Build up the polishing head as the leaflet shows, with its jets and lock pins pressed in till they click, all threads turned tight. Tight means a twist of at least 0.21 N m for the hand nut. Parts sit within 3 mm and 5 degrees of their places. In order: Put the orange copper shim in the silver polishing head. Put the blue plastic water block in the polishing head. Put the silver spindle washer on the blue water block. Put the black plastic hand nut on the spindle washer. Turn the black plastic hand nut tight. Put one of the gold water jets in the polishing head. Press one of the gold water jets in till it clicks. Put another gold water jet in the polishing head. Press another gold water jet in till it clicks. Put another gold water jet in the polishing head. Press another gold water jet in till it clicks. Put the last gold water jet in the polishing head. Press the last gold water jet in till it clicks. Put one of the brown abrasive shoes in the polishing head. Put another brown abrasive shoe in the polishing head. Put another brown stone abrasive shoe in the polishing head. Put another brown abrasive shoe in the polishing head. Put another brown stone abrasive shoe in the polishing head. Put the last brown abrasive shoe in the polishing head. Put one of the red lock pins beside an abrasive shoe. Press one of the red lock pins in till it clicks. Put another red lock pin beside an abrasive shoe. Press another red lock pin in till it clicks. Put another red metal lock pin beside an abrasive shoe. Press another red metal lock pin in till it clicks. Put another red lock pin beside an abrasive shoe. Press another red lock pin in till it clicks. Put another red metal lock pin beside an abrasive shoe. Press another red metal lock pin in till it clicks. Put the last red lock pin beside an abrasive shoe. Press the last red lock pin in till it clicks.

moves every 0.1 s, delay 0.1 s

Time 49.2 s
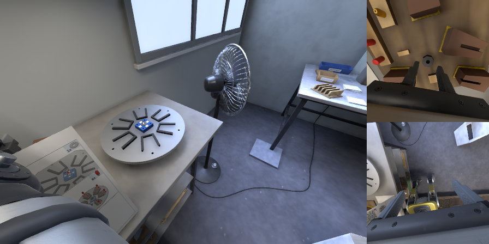C541 R579521284500600500588500453110e606479218 L374609305501600500457500590041e397495270 E528541

hold
hold
hold
L500507500
L500514500
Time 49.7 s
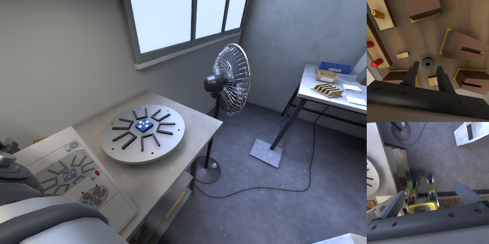C541 R579521284500600500588500453110e606479218 L374609305500600500457500590041e397496271 E528541

L499517500
L500514500e495510503
L501508500
L500503500500500500460
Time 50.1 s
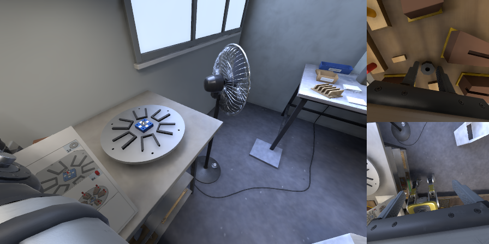C541 R579521284500600500588500453110e606479218 L374616305500600500457500590041e395500272 E528541

hold
hold
hold
L500498500
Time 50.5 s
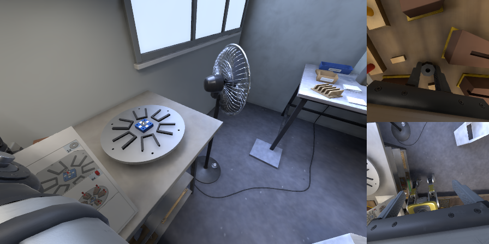C541 R579521284500600500588500453110e606479218 L374616305500600500456500590029e395501273 E528541

L500489500
L501478501
L510465505
L521457513
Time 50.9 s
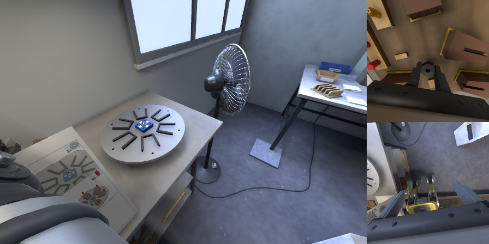C541 R579521284500600500588500453110e606479218 L375607306500600500456500590029e398494270 E528541

L535463522500499500500
L547476529500497500500e521480513
L553488533500497500500
L554493534500497499500
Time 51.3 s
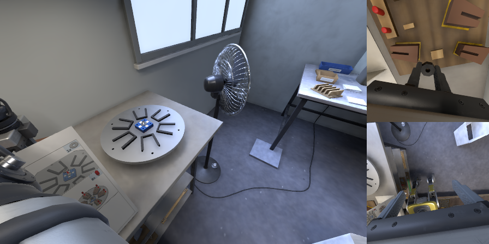C541 R579521284500600500588500453110e606479218 L391595316499600500454500589029e405485272 E528541

L555495534500497499500
L555495535
L555495535500498499500e518499527
L555495535501497499500e512504523
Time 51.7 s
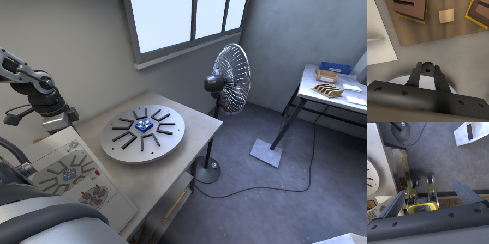C541 R579521284500600500588500453110e606479218 L418593333499600499451500587029e417482288 E528541

L554495534501497499500e509509523
L554494535501497500500e515508526
L554494535501497500500e524507529
L554495535500498499500e523511528
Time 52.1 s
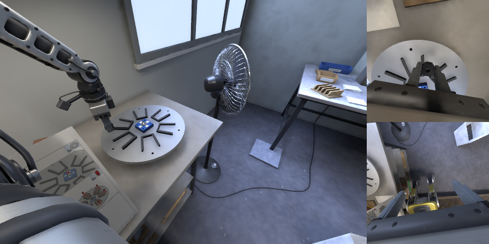C541 R579521284500600500588500453110e606479218 L439591346499600500447500585029e422484297 E528541

L550497532500498499500e522513527
L544501528501497499500e521513524
L533508521e515515520
L521513513e510515516
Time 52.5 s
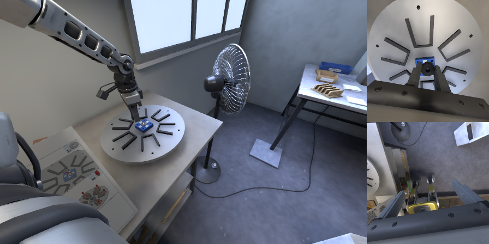C541 R579521284500600500588500453110e606479218 L461592360499600500444500583029e434491311 E528541

L509510507
L502504503
hold
hold
hold
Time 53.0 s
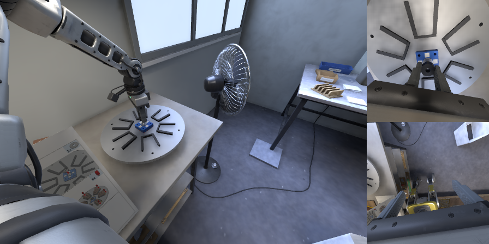C541 R579521284500600500588500453110e606479218 L463595362500600500444500583029e436493313 E528541

L499503499
L500506499
L500508500
L500507501
L500504500
